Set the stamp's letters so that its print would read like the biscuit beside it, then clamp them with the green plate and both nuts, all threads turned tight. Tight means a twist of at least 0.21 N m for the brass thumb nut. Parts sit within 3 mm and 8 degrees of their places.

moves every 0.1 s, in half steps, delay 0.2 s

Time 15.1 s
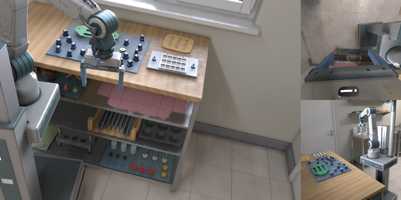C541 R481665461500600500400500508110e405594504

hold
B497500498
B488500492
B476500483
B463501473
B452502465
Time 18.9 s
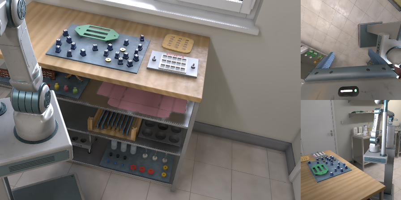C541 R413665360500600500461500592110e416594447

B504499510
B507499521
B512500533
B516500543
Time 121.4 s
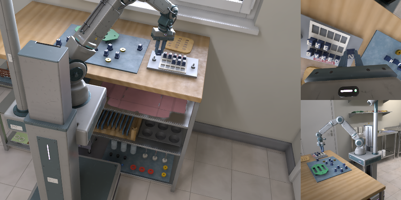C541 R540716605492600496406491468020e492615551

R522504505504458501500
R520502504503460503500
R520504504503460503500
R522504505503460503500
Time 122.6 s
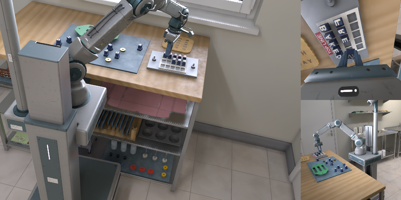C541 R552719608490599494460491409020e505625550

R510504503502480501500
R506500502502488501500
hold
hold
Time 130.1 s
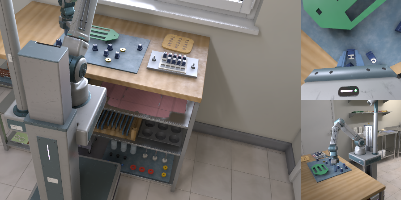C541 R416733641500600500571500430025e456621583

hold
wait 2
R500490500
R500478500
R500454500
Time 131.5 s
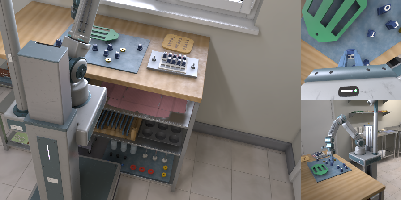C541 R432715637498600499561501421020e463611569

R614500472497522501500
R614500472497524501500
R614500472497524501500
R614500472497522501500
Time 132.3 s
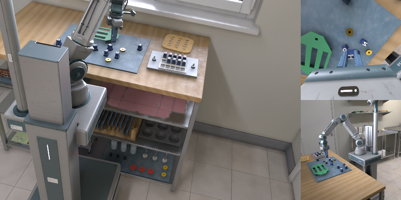C541 R481715626494600497530499405020e478608555

R614500474497522501500
R612500473497522501500
R612500472496524501500
R614502474496524501500
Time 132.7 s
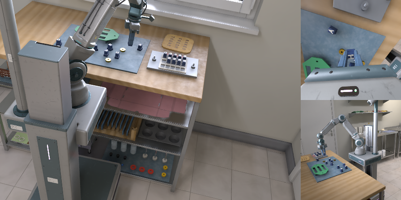C541 R501715621493600497516498401020e486611551

R614504474496522501500
R614508474497522501500
R607512474497522501500
R596516477498520499500
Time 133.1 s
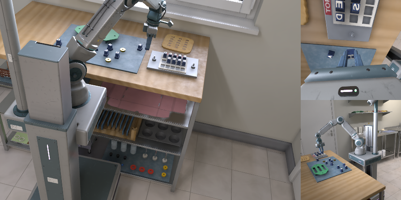C541 R527716615491599495498495400020e495616549

R578518481496516499500
R555514486498512499500
R532510493
R514504496500502500500
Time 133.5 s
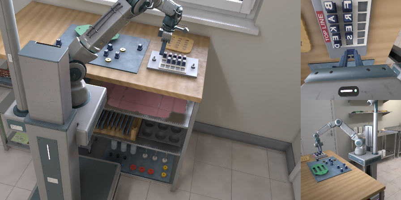C541 R546719610489599494485493401020e503623550

R504500499
hold
hold
R498506499
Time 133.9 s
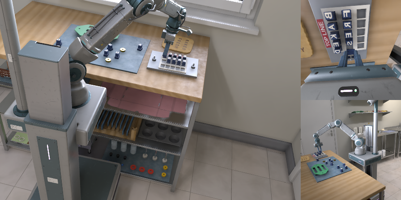C541 R549720610489599494483493402020e506625550

R500512500
R500524500e513512500
R501530503
R502530501
R502526501
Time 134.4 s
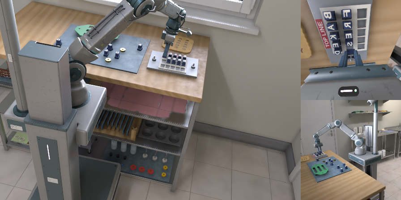C541 R549722610489599494483493402020e507626550

R501520498
R500514500
R502506501
R503504503501500498500
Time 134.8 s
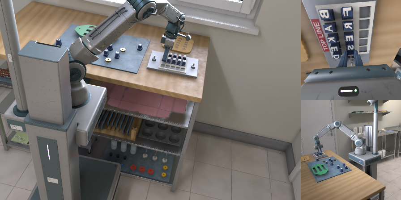C541 R549728610489599494483493402020e509629551

R503504503504500493500
R500506500507502485500
R498510499509502484500
R498510499507500485500
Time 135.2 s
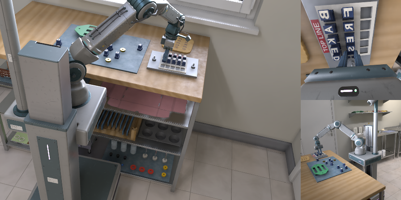C541 R550729610491599495483494402020e508629551

hold
R498502499
hold
hold
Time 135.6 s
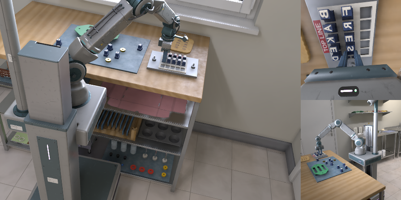C541 R549730610501600500482500402020e505625550

R498502499500500500514
hold
R500502500
hold
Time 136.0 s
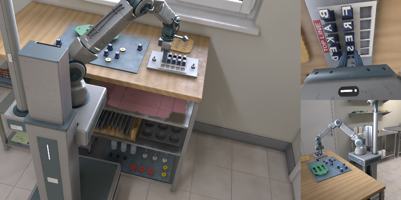C541 R549730610500600500482500402031e505625549

R500494500
R500484500
R500468500500502500500
R498448499500504500500
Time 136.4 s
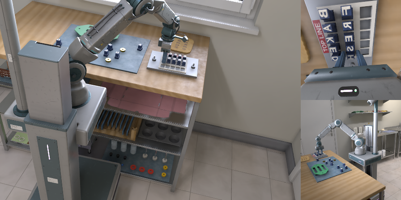C541 R549731610500600500482500402034e505625549

R480440504500512500500
R448442510500522500500
R417462517500530500500
R397482519500532500500
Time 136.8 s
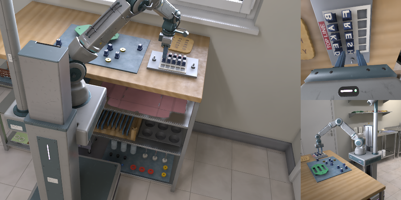C541 R548722610500600500479500402034e502621548

R391496519500532500491
R389500518499532502500
R389500518499534502500
R388500520500534500500
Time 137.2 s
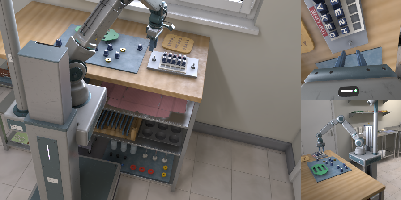C541 R529717614501600500458501409032e490612549

R390500521500532500500
R390498521500532500500
R391498519499532502500
R388500520499532502500
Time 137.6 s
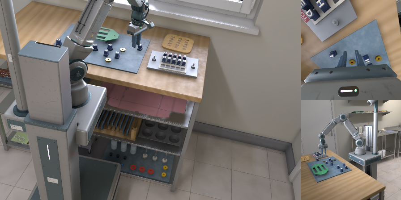C541 R509717617501600500440501420025e478607551

R388502520500534500500
R391506519500534500500
R393512520500532500500
R395524518499532502500
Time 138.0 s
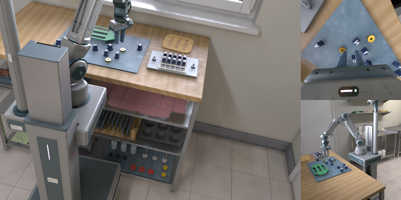C541 R484717622500600500422500438025e467604554

R406530518499530502500
R422532514500526500500
R444526511500518500500
R462520507500512500500
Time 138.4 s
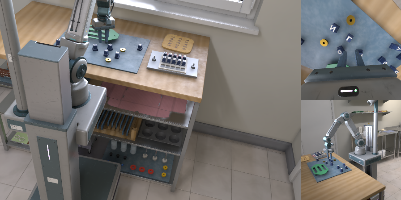C541 R462721626500600500410500457025e460604559

R480510504
R494504500
R500500500
hold
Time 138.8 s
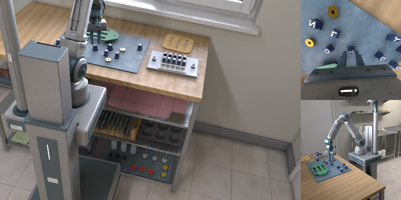C541 R453725627500600500406500466025e456606563

hold
R500508500500502500500
R500518500
R502528501
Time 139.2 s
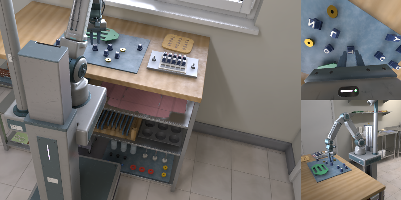C541 R453725627500600500406500466025e456606563

R502530501
R500528500
R500522500
R501514498
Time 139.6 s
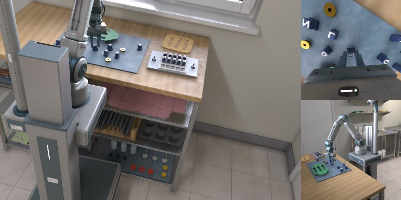C541 R454731627500600500406500466025e457608566

hold
hold
R500502500500500500475
hold
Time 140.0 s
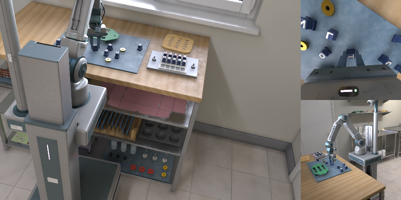C541 R454733627500600500406500466025e457609568

hold
hold
hold
R500492500
R500480500
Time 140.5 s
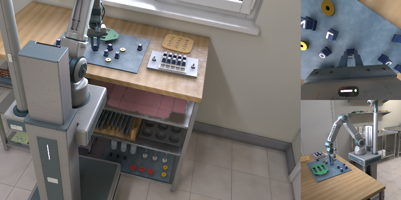C541 R454733627500600500406500467020e457609568

R500456500
R503438499500504500500
R516428497501516503500
R532434492501530503500
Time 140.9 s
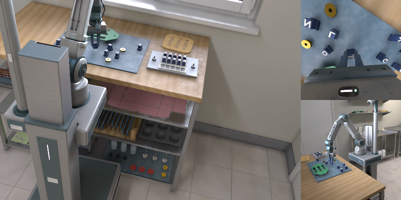C541 R454727627500600500406500467020e457607565

R556456484501538503500
R572480479502540501500
R581498476501540503500
R583500477499540502500
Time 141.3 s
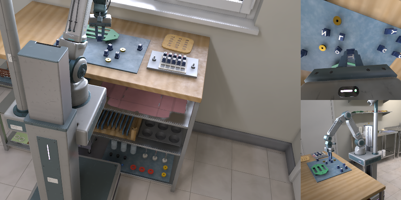C541 R460716626499600501401499483020e456602556

R583500477499540502500
R583500477502540501500
R581500476502540501500e529502488
R581500476501540503500e530504491
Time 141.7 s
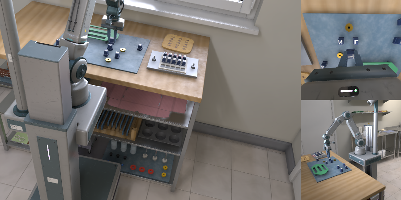C541 R478715620498600502401497515020e460602553

R583500479501538503500
R583500477501538503500
R581500476499540502500
R581500476499540502500
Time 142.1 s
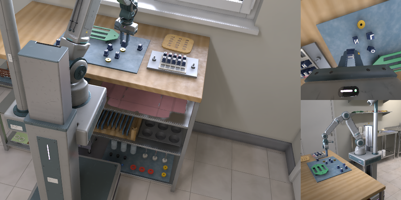C541 R495715616497600504409495542020e465602552

R583500479501540503500
R583500479501540503500
R583500477501540504500
R581500476499538504500
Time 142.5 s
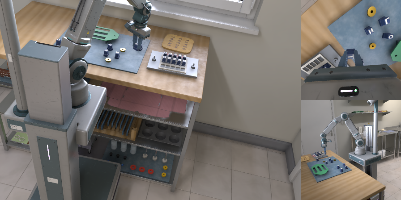C541 R512715611496600505425493566020e471604552

R581500476499538502500
R581500478499540502500
R583500479501540504500
R583500477501540504500
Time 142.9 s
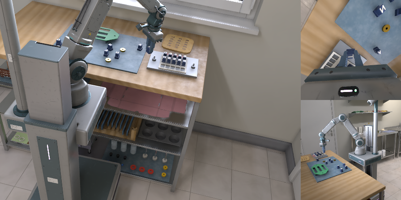C541 R529715606495600506446492584020e478607553

R583502477501540504500
R581502478499538504500
R581504476499538504500
R581506476499540504500
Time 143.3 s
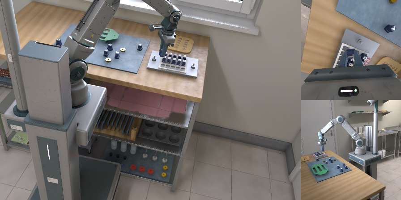C541 R546716602494599508472490595020e486612554

R581510476499540504500
R578514479499538504500
R569516483499532504500
R556514484501528503500
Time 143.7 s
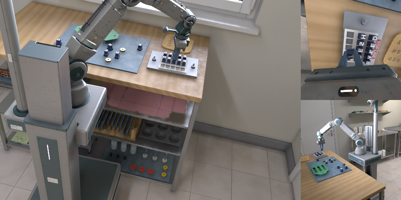C541 R562717597493599509499491600020e495619556

R537510489500520500500
R523506493500512500500
hold
hold
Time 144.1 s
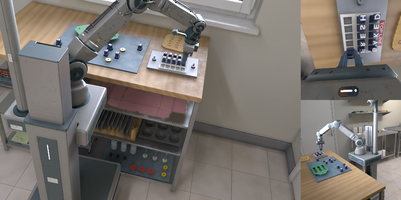C541 R572720594492599510516491598020e502626557

R500500500
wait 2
R500504500
R498512499
R498522499
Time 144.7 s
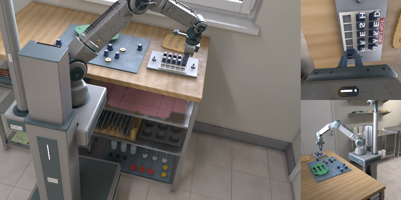C541 R574720594493599510518492598020e503627557

R498528499
R500528500
R500526500
R500520500
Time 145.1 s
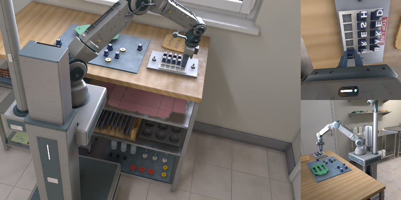C541 R573724594493599510518492598020e504628557

R500514500
R501508498
R501504496
R501502496495500496500
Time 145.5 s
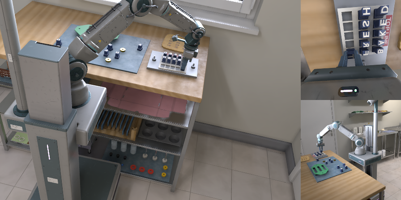C541 R573728594493599510518492598020e505630558

R500504500489500490500
R497508501485500489500
R497510501489500490500
R499506502494500494500
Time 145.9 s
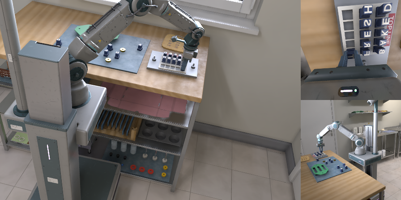C541 R574729594496600506517494598020e504630560

hold
hold
hold
R500500500500500500514
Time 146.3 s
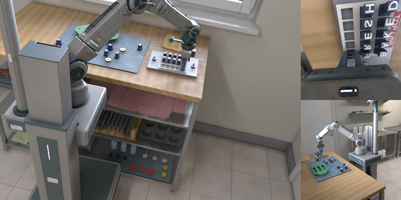C541 R573730594500600501517499598020e502630563

hold
hold
hold
R500494500
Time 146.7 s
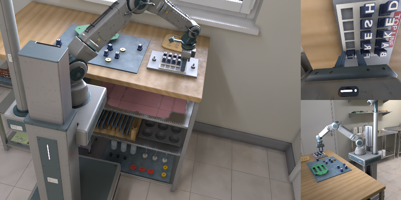C541 R573730594500600501517499598034e502630563

R500484500
R498464499500498500500
R496442501500494500500
R473436510500486500500
R439446524500478500500
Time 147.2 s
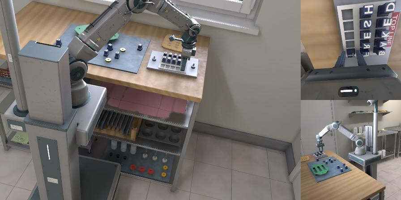C541 R573727594500600501517499599034e501629562

R406468537500472500500
R392486540500470500500
R387498543497468501491
R389500544497468501500
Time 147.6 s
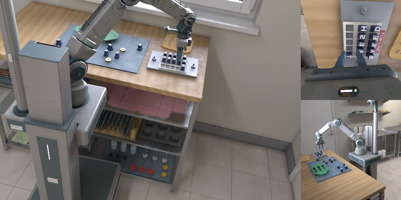C541 R563717598501600501503499600034e492620560

R387500543500470500500
R388498541500470500500
R388498541500470500500e454476491
R389500544499468502500e458480495
